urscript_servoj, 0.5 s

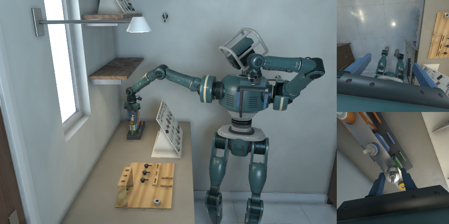R joints 6 111 -104 57 9 54 85, -8 -777 941, 0 0 -100, 9 100 0, 43. L joints 134 22 -103 88 -50 97 -116, 411 68 1261, 0 0 -100, 0 -100 0, 110. Torso joints 445. Base. Camera 1738 124 1683, -89 -32 -34, -33 94 -1
servoj([0.1060, 1.9294, -1.8219, 0.9959, 0.1596, 0.9379, 1.4809]) # right
rq_move(156) # right
servoj([2.3320, 0.3840, -1.7902, 1.5342, -0.8763, 1.6879, -2.0270]) # left
rq_move(0) # left
set_torso([0.445])
set_base([0.000, 0.000, 0.0000])

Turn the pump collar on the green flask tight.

servoj([0.3251, 1.9529, -1.8745, 0.9981, -0.0501, 0.9335, 0.5261]) # right
